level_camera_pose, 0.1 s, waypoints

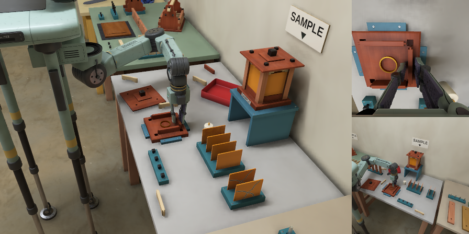R 21 813 1102, 0 100 0, 95 0 30, 21. Base. Camera 859, 1 59 81, 100 -2 0
R505703525500600500595500530021 B500500500

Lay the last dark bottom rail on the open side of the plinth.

R505701527500600500595500530021 B500499500
